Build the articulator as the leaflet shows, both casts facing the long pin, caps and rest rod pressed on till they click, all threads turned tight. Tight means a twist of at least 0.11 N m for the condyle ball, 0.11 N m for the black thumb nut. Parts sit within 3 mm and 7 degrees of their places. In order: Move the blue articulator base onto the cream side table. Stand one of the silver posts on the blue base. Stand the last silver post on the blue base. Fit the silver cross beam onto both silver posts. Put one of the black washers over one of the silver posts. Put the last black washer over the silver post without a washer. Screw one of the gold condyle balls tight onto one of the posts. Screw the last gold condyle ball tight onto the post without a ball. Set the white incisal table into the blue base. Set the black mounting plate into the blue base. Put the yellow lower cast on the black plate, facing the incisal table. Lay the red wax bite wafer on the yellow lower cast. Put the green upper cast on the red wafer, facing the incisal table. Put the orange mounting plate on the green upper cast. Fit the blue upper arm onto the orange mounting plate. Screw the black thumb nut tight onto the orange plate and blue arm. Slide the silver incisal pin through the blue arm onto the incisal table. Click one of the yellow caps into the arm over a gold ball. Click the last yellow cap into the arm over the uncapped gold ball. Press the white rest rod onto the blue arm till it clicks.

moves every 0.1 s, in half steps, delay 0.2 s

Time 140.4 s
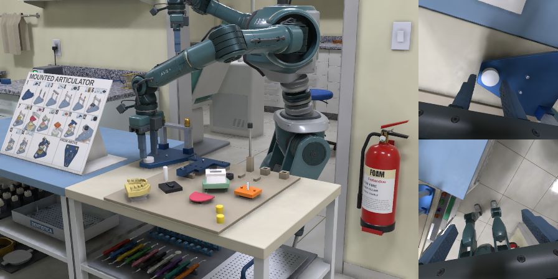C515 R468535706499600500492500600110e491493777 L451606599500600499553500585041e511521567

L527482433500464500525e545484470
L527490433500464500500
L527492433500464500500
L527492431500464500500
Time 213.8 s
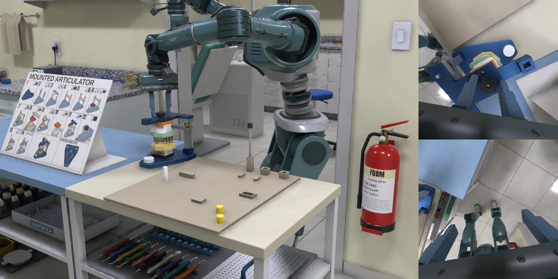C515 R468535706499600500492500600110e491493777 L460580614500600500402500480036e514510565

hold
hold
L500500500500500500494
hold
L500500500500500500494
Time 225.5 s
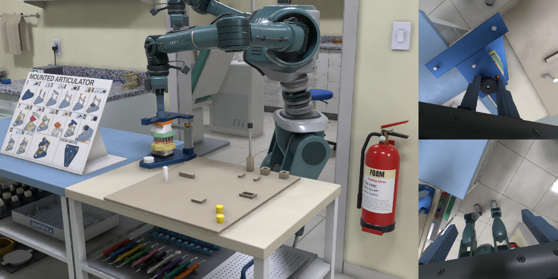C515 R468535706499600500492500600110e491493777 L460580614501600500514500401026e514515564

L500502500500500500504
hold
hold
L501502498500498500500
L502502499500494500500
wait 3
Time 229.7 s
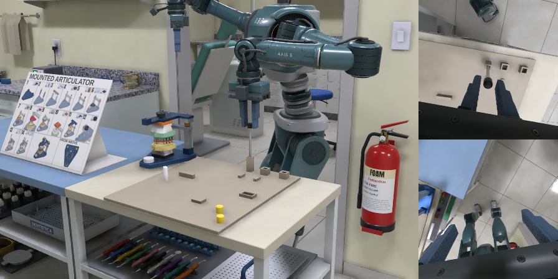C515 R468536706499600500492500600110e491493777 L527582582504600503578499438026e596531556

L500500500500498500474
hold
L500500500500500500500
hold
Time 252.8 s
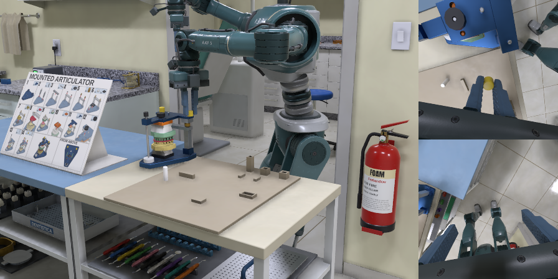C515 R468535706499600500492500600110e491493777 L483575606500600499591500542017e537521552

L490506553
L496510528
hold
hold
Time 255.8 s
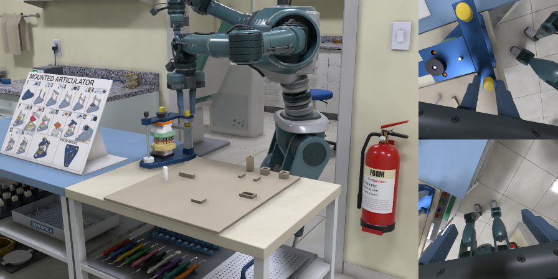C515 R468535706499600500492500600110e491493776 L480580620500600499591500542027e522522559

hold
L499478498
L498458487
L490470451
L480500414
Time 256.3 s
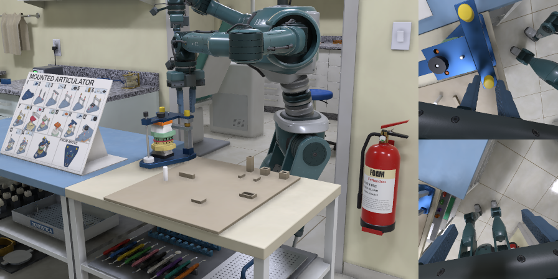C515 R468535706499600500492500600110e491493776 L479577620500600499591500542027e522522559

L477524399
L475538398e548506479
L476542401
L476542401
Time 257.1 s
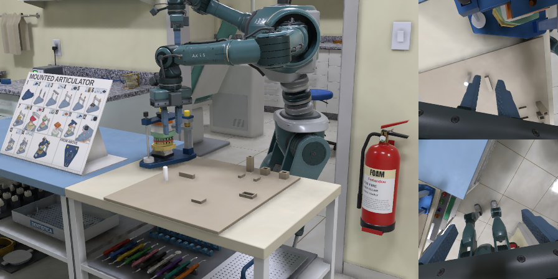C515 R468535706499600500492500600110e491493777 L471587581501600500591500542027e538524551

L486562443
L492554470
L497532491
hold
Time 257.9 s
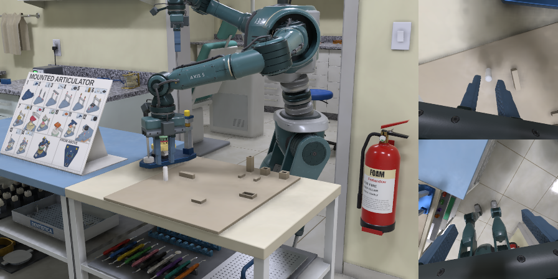C515 R468535706499600500492500600110e491493777 L467602565500600499591500542027e538528551

L500540500
L498528499
L502518501
hold
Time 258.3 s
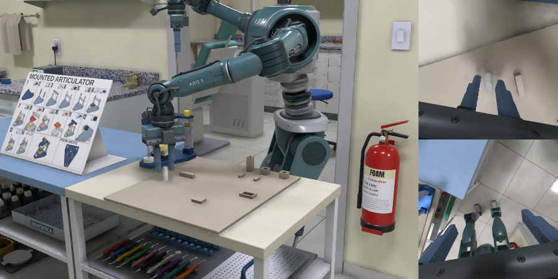C515 R468535706499600500492500600110e491493777 L467609565500600499591500541027e537529552

hold
L500500500500500500473
hold
hold
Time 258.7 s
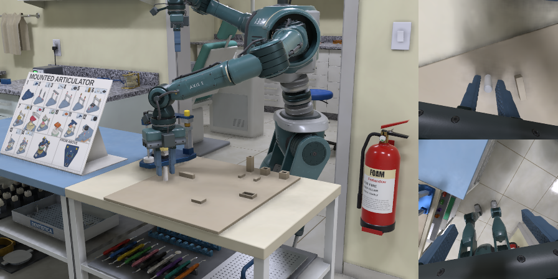C515 R468535706499600500492500600110e491493777 L467610565500600499591500541026e536529552

hold
hold
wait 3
L501478504
L502454513
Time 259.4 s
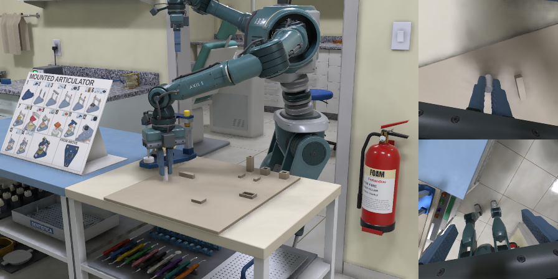C515 R468535706499600500492500600110e491493777 L467610565500600499591500541012e536529552

L508434536
L515424559
L519426575
L521432580
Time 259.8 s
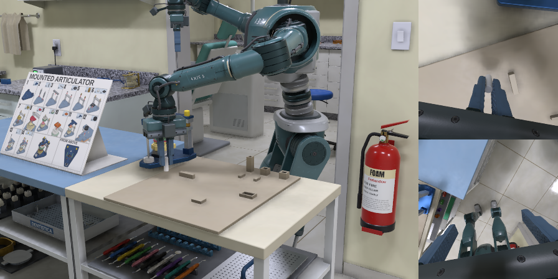C515 R468535706499600500492500600110e491493777 L468602569500600499591500541012e538527551

L520434584
L520434586e480480504
L522436584
L520436584
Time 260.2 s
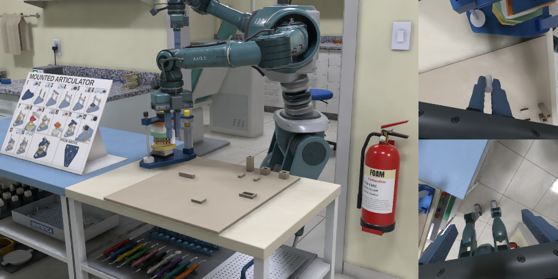C515 R468535706499600500492500600110e491493777 L472586585500600499591501541012e538524551

L511440587501498498500
L498446589
L471466587
L447486578e418484550
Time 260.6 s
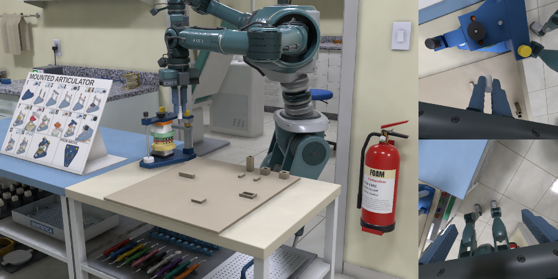C515 R468535706499600500492500600110e491493777 L476573604500600499591501542012e531520554

L449510558
L464522535
L483518516
L494508505
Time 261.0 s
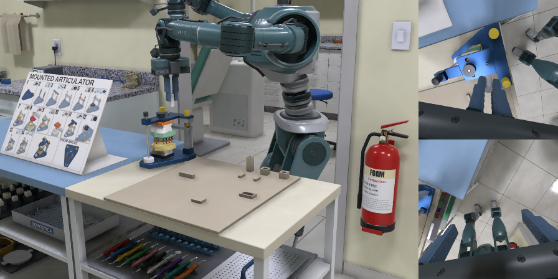C515 R468536706499600500492500600110e491493777 L467569620501600499591500542012e515518563

hold
L500500500
hold
L500504500
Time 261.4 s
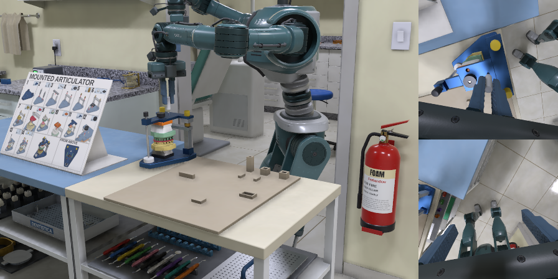C515 R468535706499600500492500600110e491493777 L465571622500600499591500542012e513519565

L501510498
L501514498
L500514500
L500512500
L500514500
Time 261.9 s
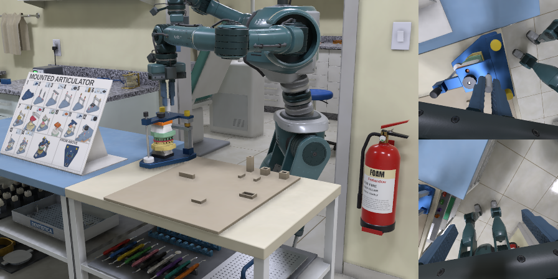C515 R468535706499600500492500600110e491493777 L465573622500600499591500542012e513519565

L500516500
L500518500
L500518500
L500524500
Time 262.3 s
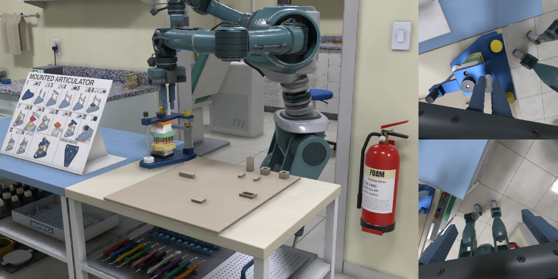C515 R468535706499600500492500600110e491493777 L465576622500600499591500542012e513521565

L500524500
hold
hold
hold
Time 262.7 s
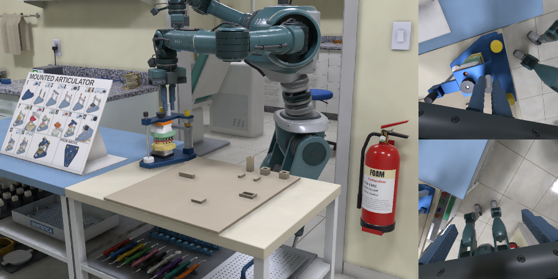C515 R468535706499600500492500600110e491493777 L465577622500600499591501542012e513521565

L500506500
L500494500
L500490500
hold
L500494500
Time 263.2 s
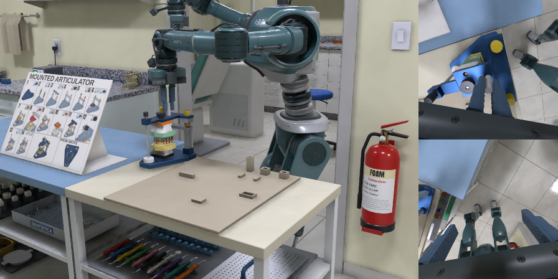C515 R468536706500600500492500600110e491493777 L465576622501600499591500542012e513521565

hold
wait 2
L500502500
L500504500500500500510
L500504500
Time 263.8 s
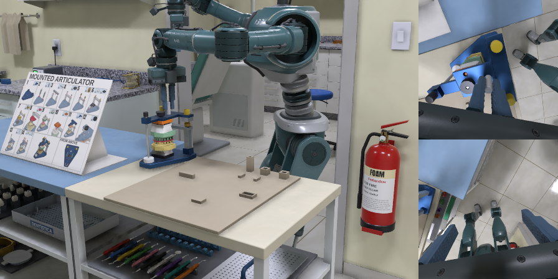C515 R468535706499600500492500600110e491493777 L465576622500600499591500542012e513521565

hold
hold
hold
hold
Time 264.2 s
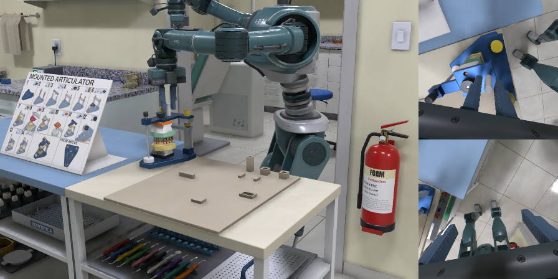C515 R468535706499600500492500600110e491493777 L465576622500600499591500542022e513521565

L500476500
L500450500
L502422501
L502408501e498456506
L500416500
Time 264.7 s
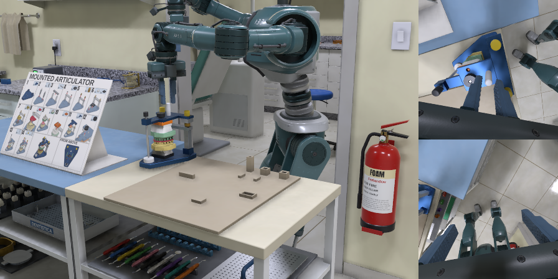C515 R468535706499600500492500600110e491493777 L465569622500600499591500542022e513519565

L501438498
L501468498500500500500
hold
hold
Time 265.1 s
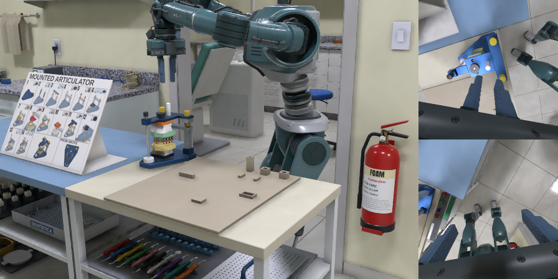C515 R468535706499600500492500600110e491493777 L465553622500600499591500542022e513512566

hold
hold
hold
hold
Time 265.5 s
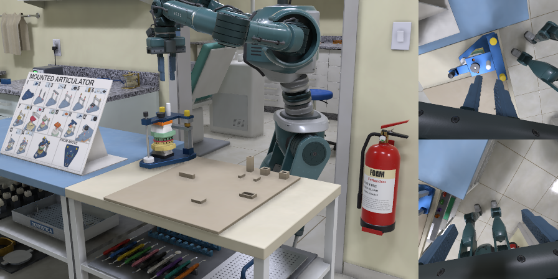C515 R468535706499600500492500600110e491493777 L465553622500600499591500542022e513511566

hold
hold
hold
hold
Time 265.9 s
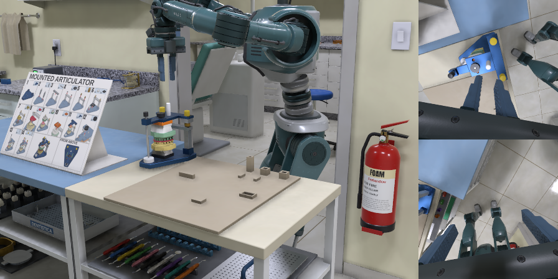C515 R468535706499600500492500600110e491493777 L465553622500600499591500542022e513511566

done
